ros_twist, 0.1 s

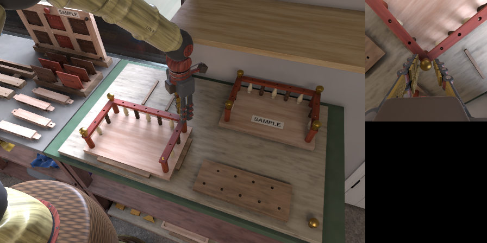R 490 -343 948, 0 0 -100, 79 61 0, 35. Camera -93 -439 1623, 62 11 -77, 11 -99 -5

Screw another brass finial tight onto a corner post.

twist: {linear: {x: 0.000, y: 0.000, z: 0.000}, angular: {x: 0.00, y: 0.00, z: 0.07}}
gripper: {position: 0.014}
